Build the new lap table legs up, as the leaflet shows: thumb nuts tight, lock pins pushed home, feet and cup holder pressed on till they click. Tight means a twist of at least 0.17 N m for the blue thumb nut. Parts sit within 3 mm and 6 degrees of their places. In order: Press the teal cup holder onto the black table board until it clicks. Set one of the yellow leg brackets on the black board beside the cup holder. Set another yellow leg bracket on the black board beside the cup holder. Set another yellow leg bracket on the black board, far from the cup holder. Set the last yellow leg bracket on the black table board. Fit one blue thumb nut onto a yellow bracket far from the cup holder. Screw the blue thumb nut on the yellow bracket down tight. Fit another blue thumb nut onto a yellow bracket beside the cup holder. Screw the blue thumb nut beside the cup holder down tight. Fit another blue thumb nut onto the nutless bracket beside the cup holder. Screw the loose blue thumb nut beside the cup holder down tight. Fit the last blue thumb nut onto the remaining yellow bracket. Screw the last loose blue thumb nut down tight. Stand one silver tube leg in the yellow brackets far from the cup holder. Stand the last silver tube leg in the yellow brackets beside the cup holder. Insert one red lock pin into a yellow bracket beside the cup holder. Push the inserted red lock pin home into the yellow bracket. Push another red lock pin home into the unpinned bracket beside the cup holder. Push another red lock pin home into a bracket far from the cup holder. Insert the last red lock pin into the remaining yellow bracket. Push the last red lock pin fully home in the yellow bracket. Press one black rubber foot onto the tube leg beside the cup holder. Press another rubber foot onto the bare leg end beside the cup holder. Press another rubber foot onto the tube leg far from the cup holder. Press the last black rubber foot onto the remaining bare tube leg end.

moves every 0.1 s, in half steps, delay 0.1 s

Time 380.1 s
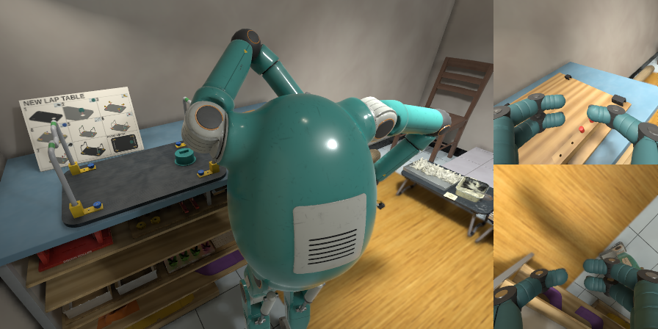C533 R622715465501600498470499405018t500482630i512517631m488517631e661592462 L546605516497529596593536492025t500522629i512480631m488480631e499536471

L478606551
L479602548
L485582537
L489560523
L496532509
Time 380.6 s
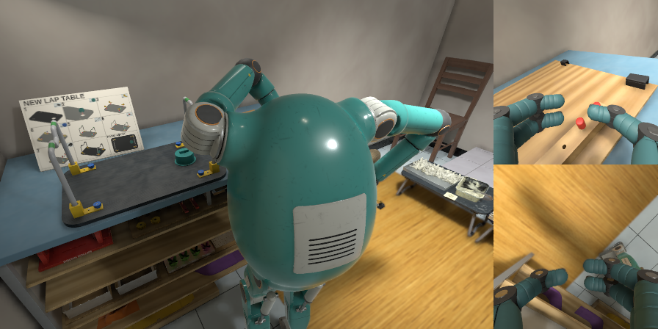C533 R622715466501600498470499405018t500482630i512517631m488517631e661592462 L541631529497528596593536492026t500522629i512479630m488479631e500556476

L499510503
hold
hold
L496510506502500499500t500497500i500503500m500503500e506506499
L493520513504500500500t500496499m500503499
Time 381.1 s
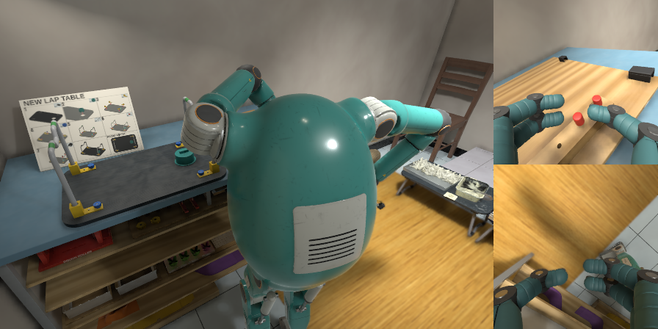C533 R622715465501600498470499405018t500482630i512517631m488517631e661592462 L541634530497528596593536493025t500522629i512479630m488479631e501557476

L496524509t500498500m500503500
L497522504t500497498i500503499m500503498
L500514500t500502500i500500501m500501500
Lt500500501
L500500500i500499501m500499501
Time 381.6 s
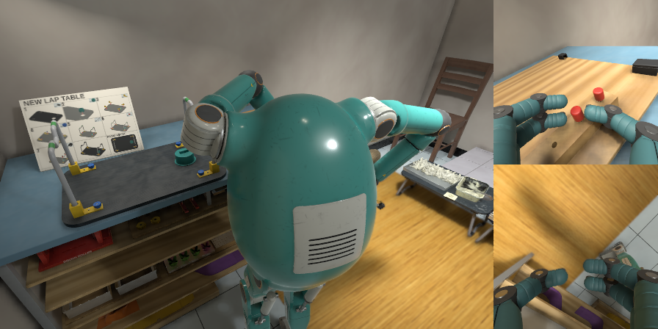C533 R622715465501600498470499405018t500482630i512517631m488517631e661592462 L540639531497527596593537493020t500519630i512482631m488482631e502561477

hold
Lt500496500i500505499m500504500
Lt500495500m500505500
Lt500495500i500505500m500505500
Lt500496500i500505500m500505500
Lt500497500i500505500m500505500
Lt500497500i500505500m500505500
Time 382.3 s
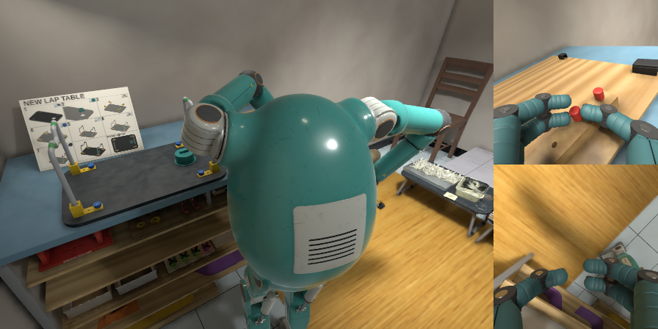C533 R622715465501600498470499405018t500482630i512517631m488517631e661592462 L540639531497527596593537493008t500513630i512489631m488488631e501561477

Lt500501500i500505500m500501500
Li500505500m500500499
Lt500499499i500500499m500502499
Lt500497498i500500499m500503499
Lt500495498i500500499m500504499
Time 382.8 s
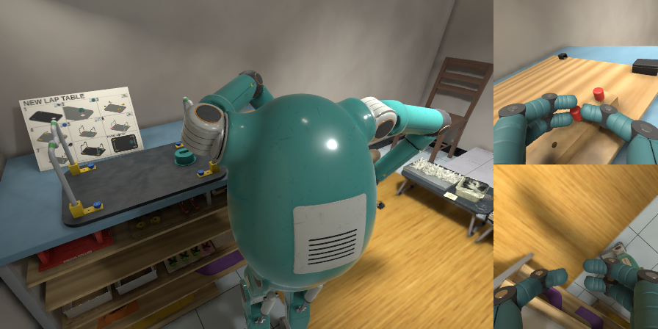C533 R622715465501600498470499405018t500482630i512517631m488517631e661592462 L540639531497527596593537493006t500514630i512493630m488489631e501561477

Lm500504498
hold
hold
L500496500
L500490500
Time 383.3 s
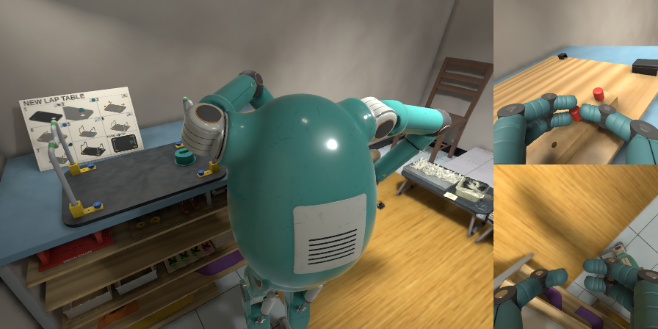C533 R622715465501600498470499405018t500482630i512517631m488517631e661592462 L540639531497527596593537493005t500513630i512493630m488489631e501561477

L498482501
L498476501
L501474502
L501476502
L500482500i500501500m500506497
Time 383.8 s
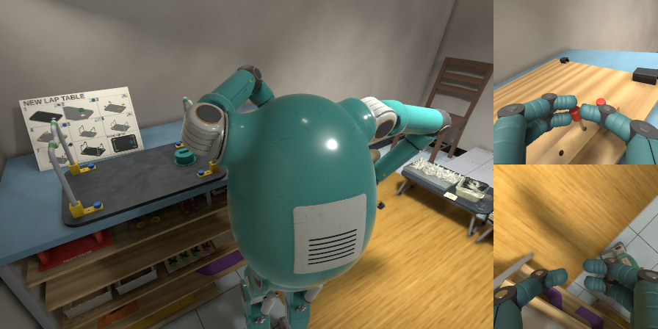C533 R622715465501600498470499405018t500482630i512517631m488517631e661592462 L540632532497527596593537493004t500513630i512493630m488489631e500556477

L500488500
L500494500
hold
hold
L500470500497496499500
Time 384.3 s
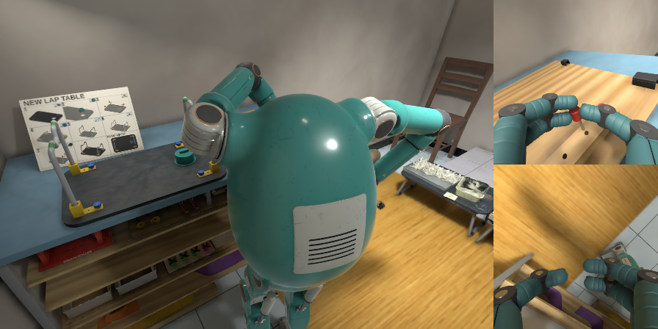C533 R622715465501600498470499405018t500482630i512517631m488517631e661592462 L540631532497527596593537493004t500513630i512494630m488489631e500555476

L501438502494492496500
L501412502488484495500
L499394503484476490500
L502382504481472489500e475418477
L502378504480470487500e478424473
